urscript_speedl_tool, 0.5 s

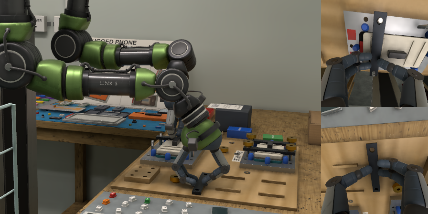R 99 400 1109, 1 100 0, -97 1 24, 10, tips 0 -13 129, 12 14 131, -12 14 131. L 47 368 1403, 0 100 0, -26 0 -97, 10, tips 0 14 129, 12 -14 131, -12 -14 131. Base. Camera 411, 1 20 98, 100 -3 0

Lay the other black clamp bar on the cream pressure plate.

speedl(in_tool([-0.012, 0.005, -0.032, 0.00, 0.00, 0.30]), a=5) # right
rq_move(255) # right
set_thumb([0.000, 0.000, 0.000]) # right
set_index([0.000, 0.000, 0.000]) # right
set_middle([0.000, 0.000, 0.000]) # right
speedl(in_tool([0.000, 0.000, -0.002, 0.00, 0.00, 0.00]), a=5) # left
rq_move(231) # left
set_thumb([0.000, 0.023, 0.012]) # left
set_index([0.000, -0.022, 0.010]) # left
set_middle([0.000, -0.022, 0.010]) # left
set_base([0.000, 0.000, 0.000])
